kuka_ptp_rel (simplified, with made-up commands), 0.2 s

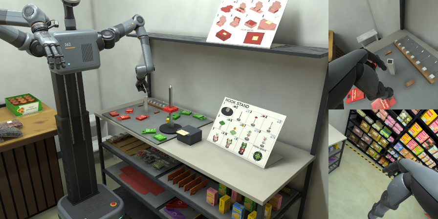R joints 1 122 16 124 101 -57 46, 524 -304 590, 0 0 -100, 100 0 0, 96, tips 17 -13 122, 29 106 123, 6 107 125, -18 107 121. L joints 57 119 -121 125 -116 59 28, 113 502 203, 20 30 -93, 98 -12 18, 30, tips 17 -14 124, 26 -78 125, 6 -44 75, -13 -40 66. Torso joints 924. Base. Camera 1685 -734 806, -69 63 -35, 67 74 -1

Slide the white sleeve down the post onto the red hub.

R: PTP_REL {A1 -0.15, A2 0.10, A3 0.04, A4 -0.10, A5 0.07, A6 0.12, A7 -0.07}
L: PTP_REL {A1 -5.12, A2 -1.83, A3 -2.66, A4 1.22, A5 -15.71, A6 -1.62, A7 6.71}
L: GRIP(30.6)
